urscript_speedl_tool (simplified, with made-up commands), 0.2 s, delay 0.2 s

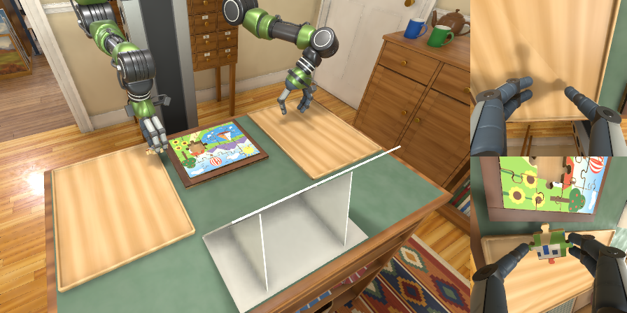R -230 519 613, 23 91 -34, 59 -41 -70, 61, tips 0 -39 146, 12 38 147, -12 39 147. L 217 518 820, 0 100 0, -94 0 -34, 50, tips 0 34 145, 12 -33 147, -12 -33 147. Base. Camera 585, 1 68 74, 100 -2 0

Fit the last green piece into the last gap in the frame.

right: speedl(in_tool([0.108, 0.102, 0.044, 0.29, 0.39, -1.66]), a=5)
right: rq_move(162)
right: set_thumb([0.000, 0.000, 0.000])
right: set_index([0.000, 0.000, 0.000])
right: set_middle([0.000, 0.000, 0.000])
left: speedl(in_tool([0.000, 0.000, 0.000, 0.00, 0.00, 0.00]), a=5)
left: rq_move(154)
left: set_thumb([0.000, 0.000, 0.000])
left: set_index([0.000, 0.000, 0.000])
left: set_middle([0.000, 0.000, 0.000])
set_base([0.000, 0.000, 0.00])
